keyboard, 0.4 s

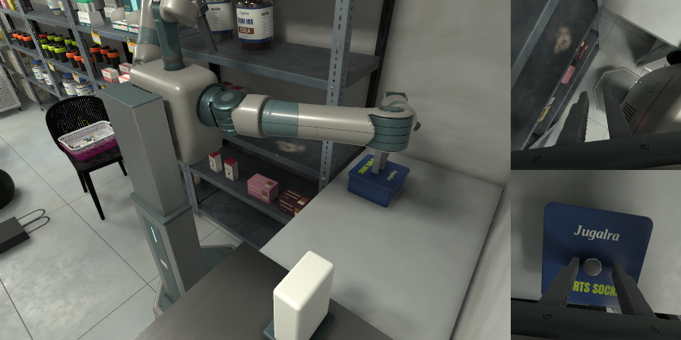R 441 703 966, 0 100 0, -67 0 -74, 55. L -167 290 1146, 26 97 -2, -5 0 -100, 25. Base. Camera 819, -3 59 81, 100 5 0

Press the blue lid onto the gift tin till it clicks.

R> a13 r62 s37
